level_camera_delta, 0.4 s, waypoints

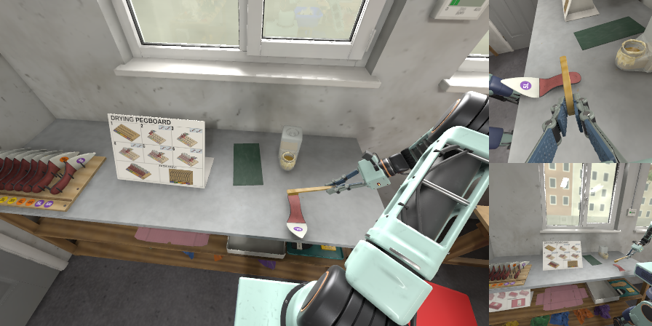R 340 651 441, -72 69 5, 4 -3 100, 13. Base. Head 6 49. Camera 762, 0 75 66, 100 0 0

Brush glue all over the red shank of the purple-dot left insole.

R516544466497501520496 B500500500 E499500
